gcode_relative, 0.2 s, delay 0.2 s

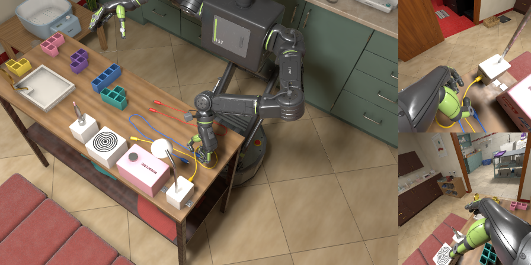R 453 -302 427, 78 21 -59, 29 -96 4, 96, tips 15 -12 123, 21 106 124, 4 106 125, -13 107 122, -28 104 102. L 537 127 101, 41 -30 -86, -24 -95 22, 16, tips 17 -25 106, 17 -69 108, 6 -43 74, -10 -41 64, -22 -40 58. Base. Camera 1119 494 1277, -48 -29 -83, -55 83 3

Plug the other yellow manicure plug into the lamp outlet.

T1 G91 G1 X0.1 Y-0.3 Z-0.1
T2 G91 G1 X10.7 Y-35.9 Z2.6 A1.1 B-0.5 C-7.7 S16.3
T2 M100 (little) -0.4 1.1 0.8
